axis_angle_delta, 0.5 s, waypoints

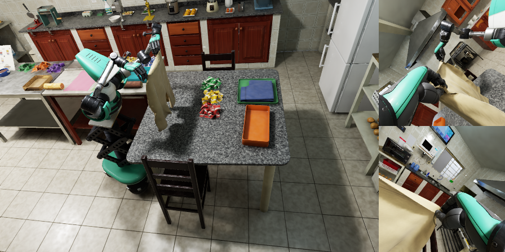R 495 -181 1313, 46 -17 -87, 82 -30 50, 0, tips 28 51 119, 17 61 125, 4 51 121, -12 53 122, -28 55 109. L 497 134 1317, 18 -49 -85, 11 87 -48, 0, tips 10 -50 120, 23 -55 125, 3 -60 127, -13 -54 122, -24 -61 110. Base. Camera 1044 -1476 2109, -18 72 -68, 98 12 -13

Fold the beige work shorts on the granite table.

right position: 0.0 0.5 -0.1; rotation: 0.10 0.16 -0.98 0.9; thumb: -0.7 2.3 -1.4; index: 0.3 -2.2 -1.0; middle: 0.1 -0.1 0.0; ring: 0.0 0.0 0.0; little: 0.0 0.0 0.0
left position: 0.1 -0.5 0.1; rotation: -0.36 -0.06 0.93 1.6; thumb: 1.0 -2.5 -1.4; index: -0.4 1.9 -0.9; middle: 0.1 1.4 -0.6; ring: 0.0 0.2 0.0; little: -0.3 0.8 -0.2
base: 0.0 0.0 0.0
